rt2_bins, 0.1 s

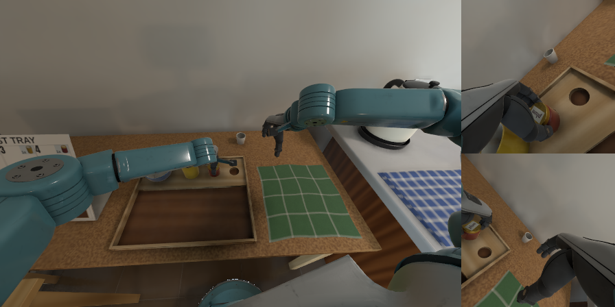R 490 -272 191, 0 -1 -100, 100 -9 0, 83, tips 15 -2 124, 21 96 125, 4 95 125. L 556 -78 54, 0 0 -100, -97 24 0, 42, tips 15 -17 124, 21 -73 125, 4 -74 125. Base. Head -18 47. Camera 164 -24 551, 65 -21 -73, -30 -95 0

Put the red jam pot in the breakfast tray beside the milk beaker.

0 128 128 128 128 128 128 35 128 128 128 128 128 128 128 128 128 128 128 128 128 128 128 183 128 130 129 128 127 128 128 127 128 128 128 128 128 128
